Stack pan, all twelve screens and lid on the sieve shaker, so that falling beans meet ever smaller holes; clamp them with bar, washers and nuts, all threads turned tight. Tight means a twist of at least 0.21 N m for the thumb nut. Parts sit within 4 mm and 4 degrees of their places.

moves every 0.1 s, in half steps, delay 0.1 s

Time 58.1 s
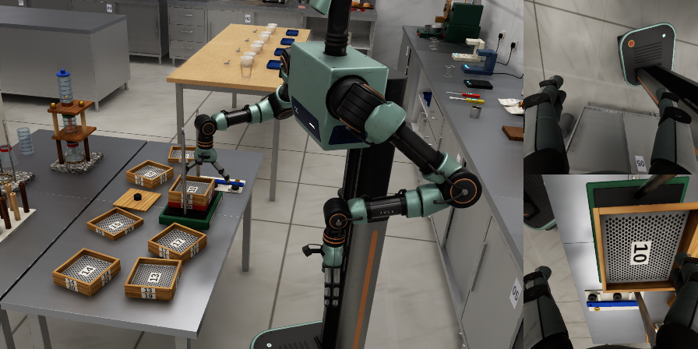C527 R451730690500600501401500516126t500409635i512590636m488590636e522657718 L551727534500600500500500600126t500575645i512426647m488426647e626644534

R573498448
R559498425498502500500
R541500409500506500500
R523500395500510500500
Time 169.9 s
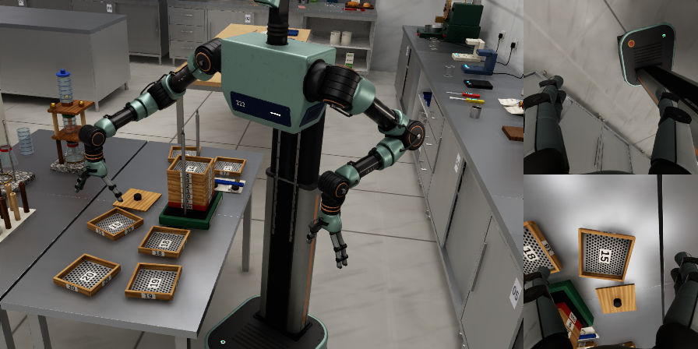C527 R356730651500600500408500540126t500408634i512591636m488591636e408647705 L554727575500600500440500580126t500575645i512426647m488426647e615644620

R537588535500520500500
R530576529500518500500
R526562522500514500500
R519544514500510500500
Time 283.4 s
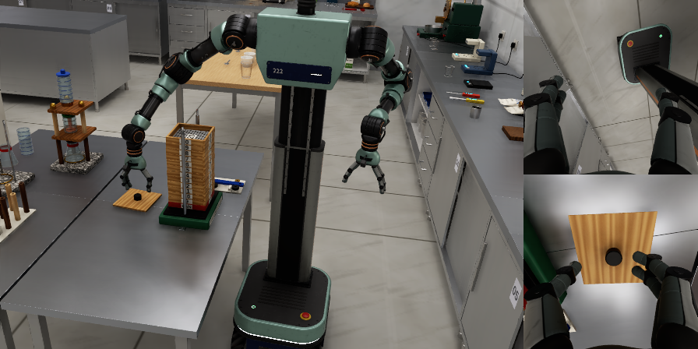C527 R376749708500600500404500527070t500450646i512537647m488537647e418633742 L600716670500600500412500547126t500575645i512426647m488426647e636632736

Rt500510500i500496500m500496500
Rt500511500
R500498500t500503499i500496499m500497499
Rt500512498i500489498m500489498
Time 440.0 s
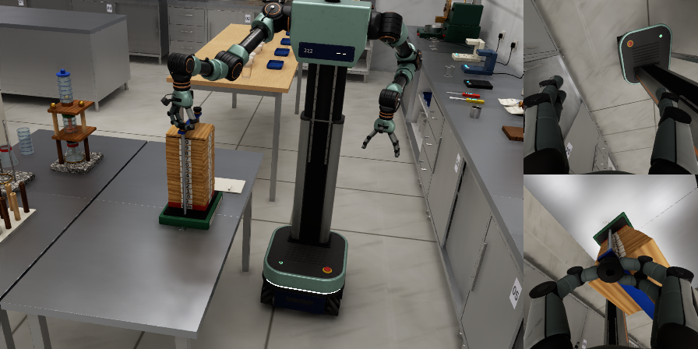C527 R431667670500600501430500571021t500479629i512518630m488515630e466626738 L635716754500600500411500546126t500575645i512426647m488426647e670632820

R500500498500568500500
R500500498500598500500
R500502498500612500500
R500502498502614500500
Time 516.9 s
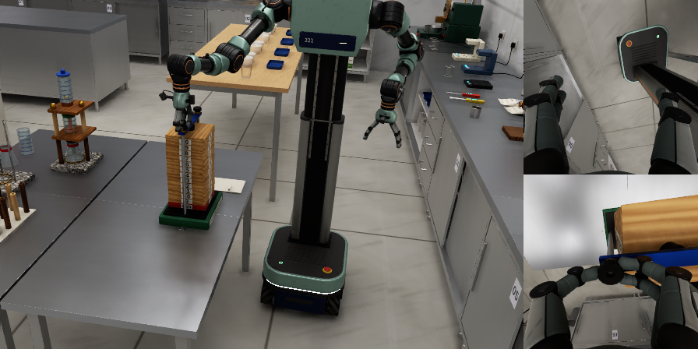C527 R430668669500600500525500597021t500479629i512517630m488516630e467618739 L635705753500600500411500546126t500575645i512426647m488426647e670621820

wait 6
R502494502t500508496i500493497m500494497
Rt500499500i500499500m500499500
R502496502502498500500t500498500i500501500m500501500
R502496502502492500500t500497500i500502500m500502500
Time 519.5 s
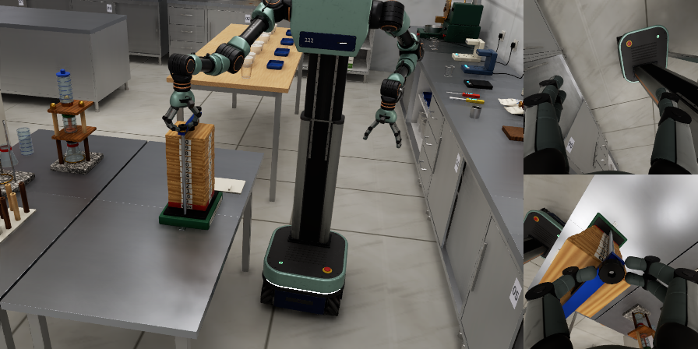C527 R431667669499600500418499443036t500473629i512526631m488526630e467619740 L635705753500600500411500546126t500575645i512426647m488426647e670621820

R500498502
Rt500505500i500495500m500496501
Rt500506500
R502498502500500498500i500495499m500495500
Ri500495500m500495500
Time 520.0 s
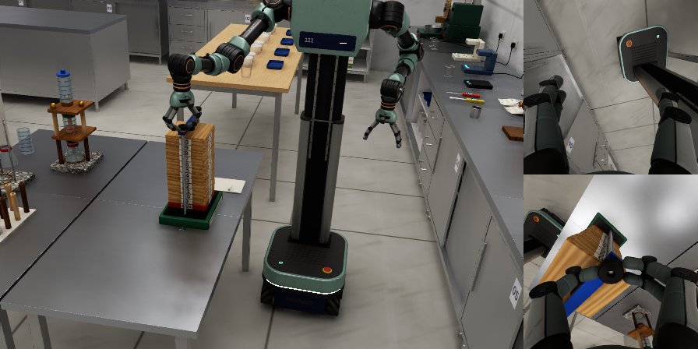C527 R431667669500600500418500443028t500477629i512522631m488523631e467619739 L635705753500600500411500546126t500575645i512426647m488426647e670621820

Rt500497500i500495500m500495500
R502498502500502500500i500498500m500495500
R502498502500506500500t500502499i500498499m500498499
R502498502500520500500t500509496i500494496m500494496
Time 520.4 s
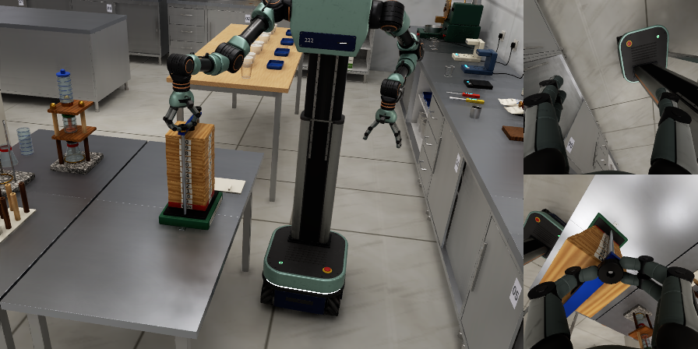C527 R430667669500600500417500444026t500476630i512519631m488519631e467618739 L635705753500600500411500546126t500575645i512426647m488426647e670621820

R503498505500536500500t500515493i500489494m500490494
R503496505500546502500t500514492i500488494m500489494
R502496502500548502500t500514492i500487494m500487494
R502496502500548500500t500514493
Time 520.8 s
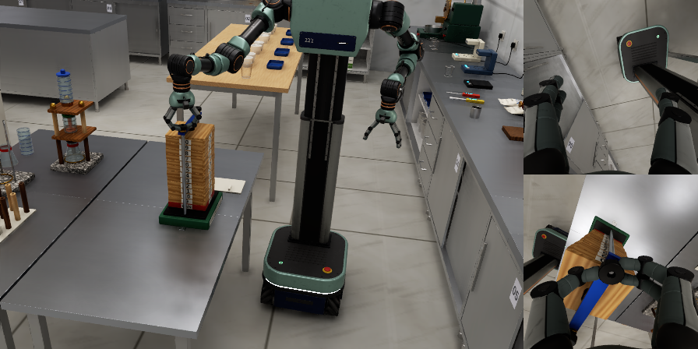C527 R431668669500600500405500468021t500480628i512518630m488518630e467619739 L635705753500600500411500546126t500575645i512426647m488426647e670621820

R502494502498548500500i500487494
R502496502500548500500
R501496504500546500500
R501496504500546500500
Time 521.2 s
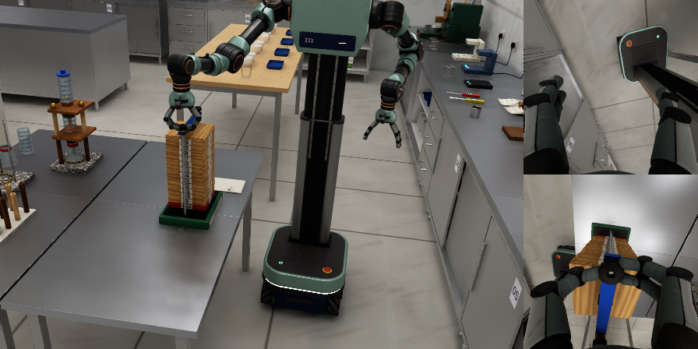C527 R431668669500600500400500502020t500480629i512517630m488517630e467619739 L635705753500600500411500546126t500575645i512426647m488426647e670621820

R501496504500548500500
R501496504500548500500
R501496504500548502500
R501496504500546502500
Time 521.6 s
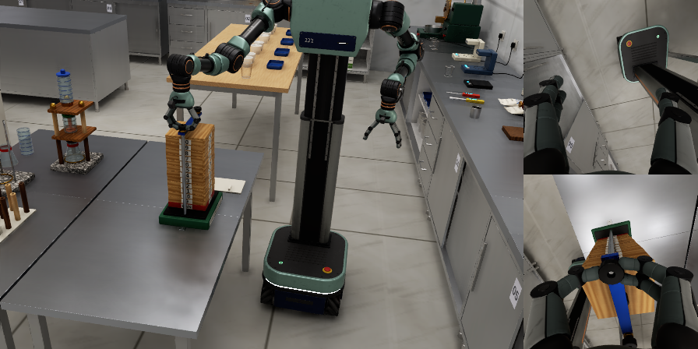C527 R431668669501600500407500536020t500480629i512517630m488517630e467618739 L635705753500600500411500546126t500575645i512426647m488426647e670621820

R501496504500548500500
R501496504500548500500
R501496504500546500500
R501496504500536500500
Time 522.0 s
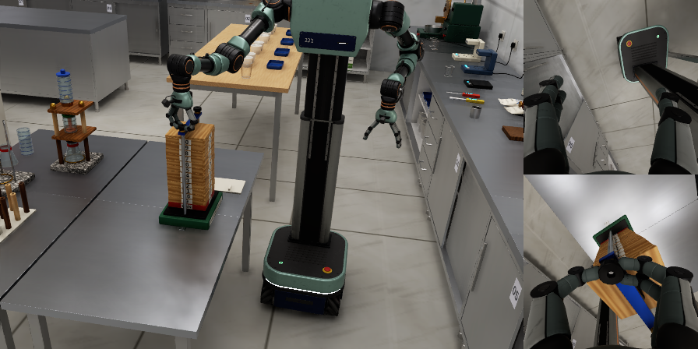C527 R431668669500600500424500565020t500480629i512517630m488517630e467618739 L635705753500600500411500546126t500575645i512426647m488426647e670621820

R501496504500524500500
R501496504500518502500
R501496504500518502500
R503496505500518500500
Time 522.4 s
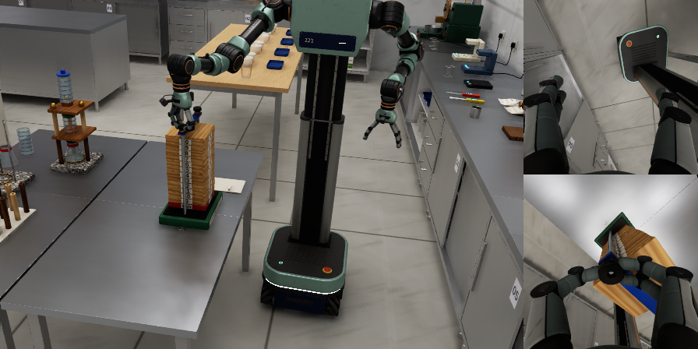C527 R430668669500600500436500577020t500480629i512517630m488517630e467618739 L635705753500600500411500546126t500575645i512426647m488426647e670621820

R503496505500516500500
R501496504500516500500
R503496505500518500500
R503496505500518500500
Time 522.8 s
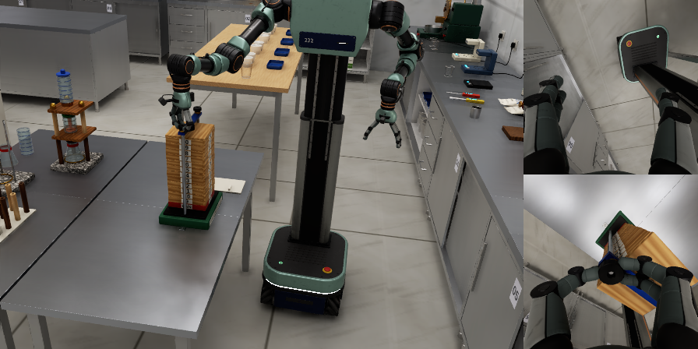C527 R430668669500600500445500584020t500480629i512517630m488517630e467619739 L634705753500600500411500546126t500575645i512426647m488426647e670621820

R503496505500518500500
R502496502500496500500
hold
hold
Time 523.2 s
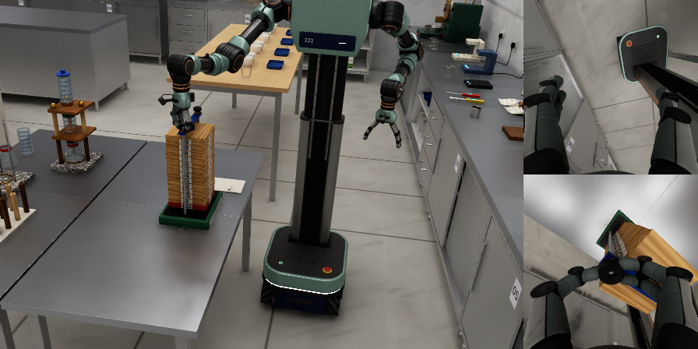C527 R430668669500600501447500585020t500480629i512517630m488517630e467618739 L635705753500600500411500546126t500575645i512426647m488426647e670621820

hold
hold
R501496504500520500500
R501496504498538502500
R501496504498530500500
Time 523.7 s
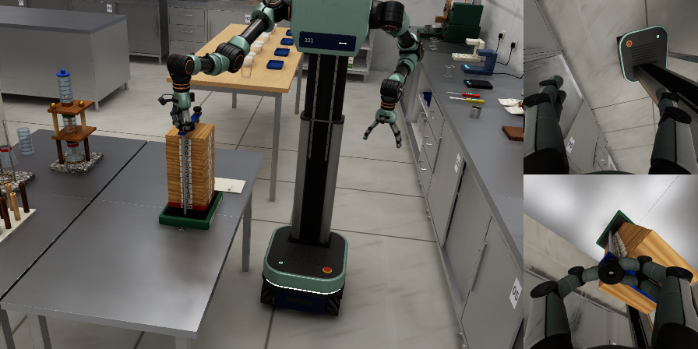C527 R430668669500600500451500587020t500480629i512517630m488517630e467618739 L635705753500600500411500546126t500575645i512426647m488426647e670621820

R503496505500512500500
hold
R502496502500500500500
Rt500515491m500488495
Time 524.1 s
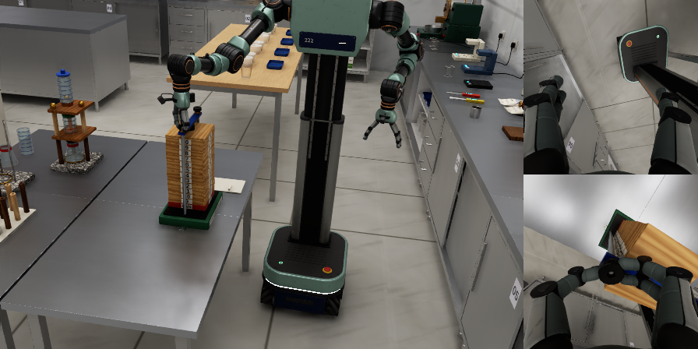C527 R430668669500600500462500593020t500480629i512517630m488517630e467619740 L634705753500600500411500546126t500575645i512426647m488426647e670621820

hold
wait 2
Rt500510495i500492497m500492497
Rt500502499i500498499m500498499
Rt500499500i500501500m500501500
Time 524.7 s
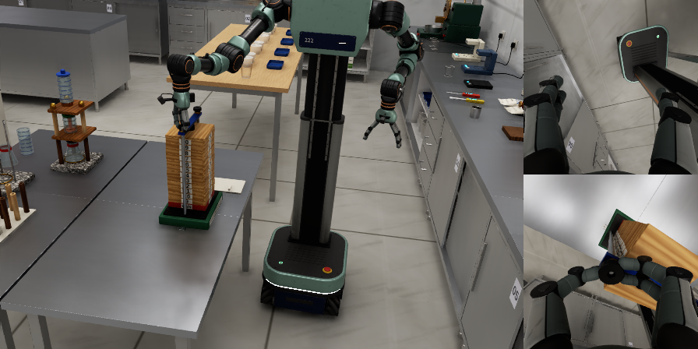C527 R430668669500600500461500592021t500480629i512517630m488518630e467618739 L635705753500600500411500546126t500575645i512426647m488426647e670621820

R502498502500500500500t500498500i500502500m500502500
R502498502500494500500t500497500i500503500m500503500
R503498503500480500500t500495500i500506500m500505500
R503498503500446500500t500488501i500514500m500513500
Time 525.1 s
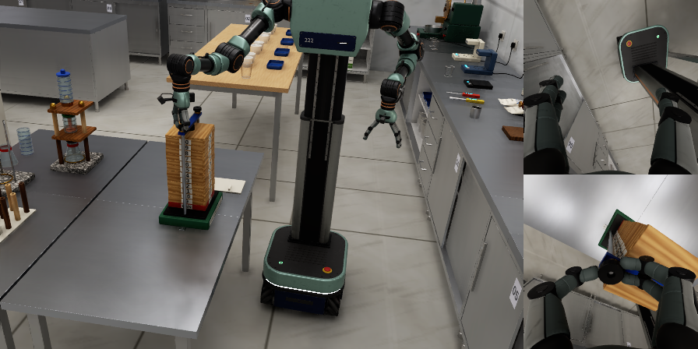C527 R430667669500600500458500591027t500476629i512520631m488521631e467618739 L635705753500600500411500546126t500575645i512426647m488426647e670621820

R502498502500410500500t500491501m500511500
R502496502500392500500i500508500m500507500
R502496502498390500500i500502500
R502498502498388500500
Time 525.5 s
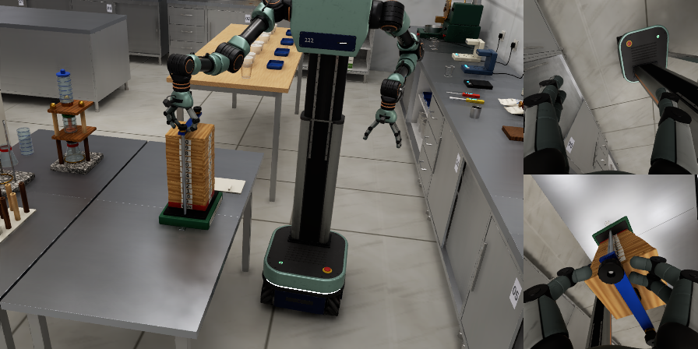C527 R431667669500600500412500548048t500467630i512532631m488531631e467618739 L635705753500600500411500546126t500575645i512426647m488426647e670621820

R499498504500386502500t500501500
R500496502500386502500
R502496502500390500500t500501499
R502496502500388500500
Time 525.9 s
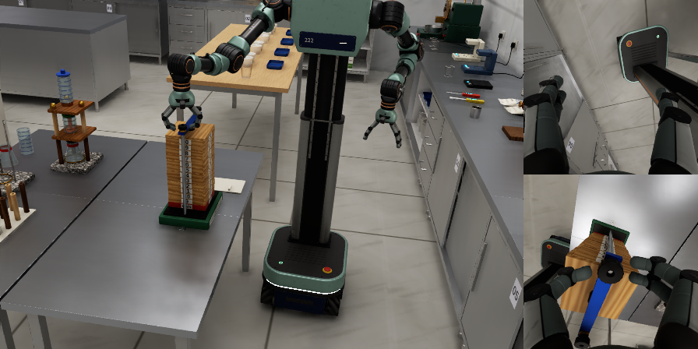C527 R430667669500600500405500468047t500467630i512532631m488531631e467619740 L635705753500600500411500546126t500575645i512426647m488426647e670621820

R502496502500388500500
R502498502500386500500
R502498502500388500500
R502498502500386500500
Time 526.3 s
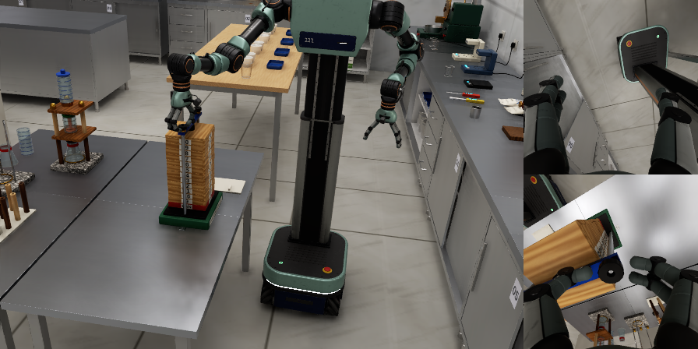C527 R431667669500600500459500409047t500468629i512532631m488531631e467619739 L635705753500600500411500546126t500575645i512426647m488426647e670621820

R502496502500388500500
R502496502500388500500
R500496500500386502500
R500496502500386502500
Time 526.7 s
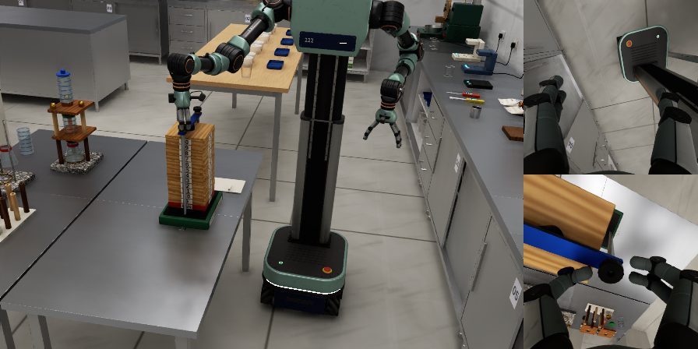C527 R431667669500600500538500407047t500468629i512532631m488531631e467618739 L635705753500600500411500546126t500575645i512426647m488426647e670621820

R502496502500388500500
R502498502500386500500
R501498504500396500500
R504498521500434500500
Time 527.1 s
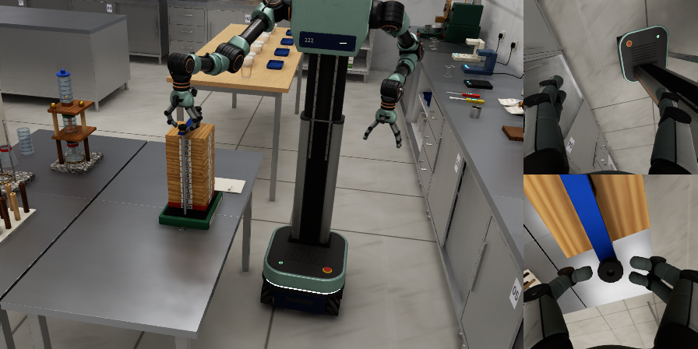C527 R430667669500600500593500464047t500468629i512532631m488531631e467619739 L635705753500600500411500546126t500575645i512426647m488426647e670621820

R507498542
R511498562
R513496572500500500500
R514498577
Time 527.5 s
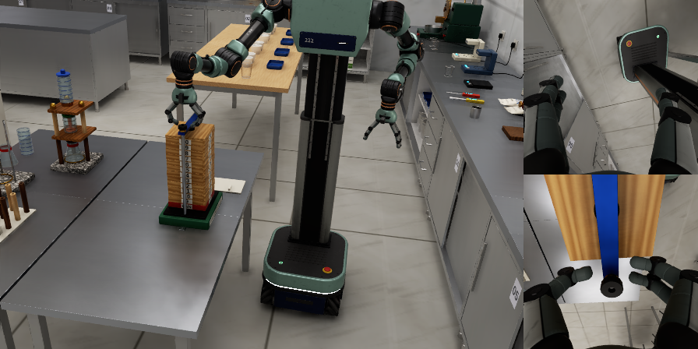C527 R432667678500600499599500483047t500468629i512532631m488531631e465625747 L635705753500600500411500546126t500575645i512426647m488426647e670621820

R514498575
R513498572
R513500572
R515500573
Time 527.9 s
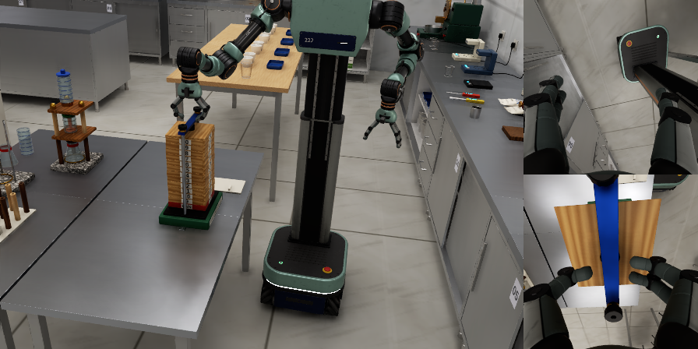C527 R435667694499600499599500483047t500468629i512532631m488531631e459632764 L635705753500600500411500546126t500575645i512426647m488426647e670621820

R514500575
R514500575
R513500572
R511498562
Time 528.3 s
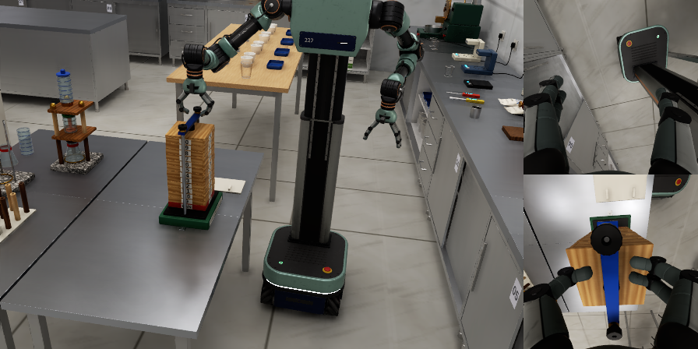C527 R437667709499600499599501483047t500468629i512532631m488531631e451630783 L635705753500600500411500546126t500575645i512426647m488426647e670621820

R510498549
R509498526
R504500509
hold
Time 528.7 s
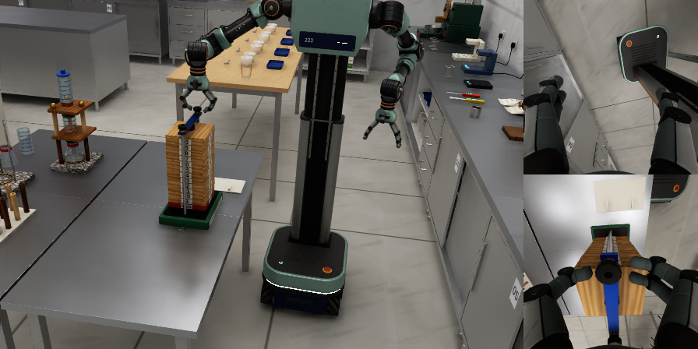C527 R439667718500600499599500483047t500468629i512532631m488531631e444622796 L635705754500600500411500546126t500575645i512426647m488426647e670621820

hold
hold
hold
hold
hold
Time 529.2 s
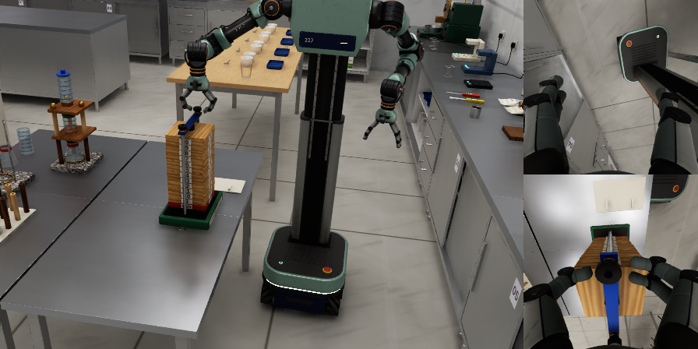C527 R439667718500600500599500483047t500468629i512532631m488531631e444622796 L635705753500600500411500546126t500575645i512426647m488426647e670621820

hold
Rt500506500i500495500m500495500
R500500500
Ri500495500m500495500
R502498500500492500500i500499499m500499499
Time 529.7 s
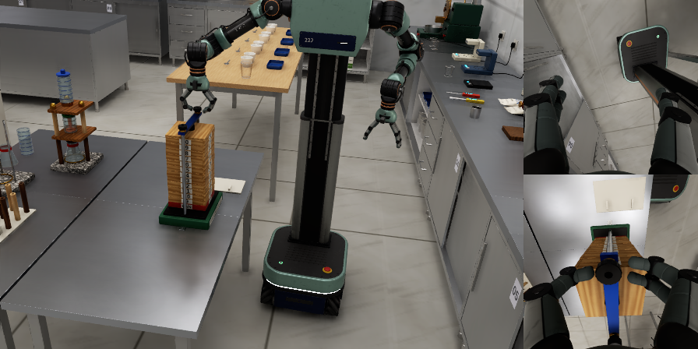C527 R439667718500600500599500483040t500472629i512529631m488528631e444622796 L635705753500600500411500546126t500575645i512426647m488426647e670621820

R503498503500456500500t500506498i500496498m500496498
R503498503500416500500t500500499i500498499m500498499
R503498503500396500500t500503498i500495499m500495499
R506498501500394500500t500506497i500493498m500493498
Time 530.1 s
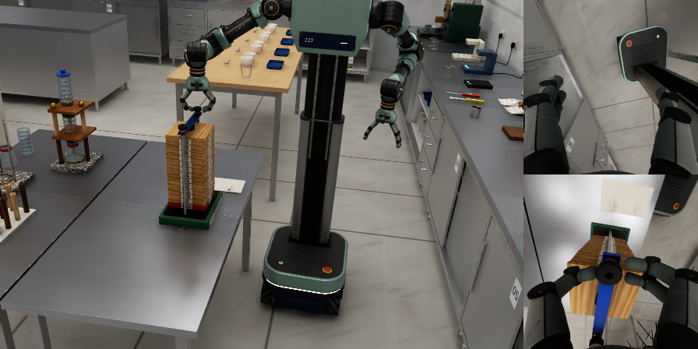C527 R439668718500600500599500514033t500475629i512525629m488525629e444622796 L634705754500600500411500546126t500575645i512426647m488426647e670621820

R506498501500392502500t500499501i500501501m500501501
R506498501500392502500t500498502
R505496503500394500500t500497502m500505502
R505496503500400500500t500498502
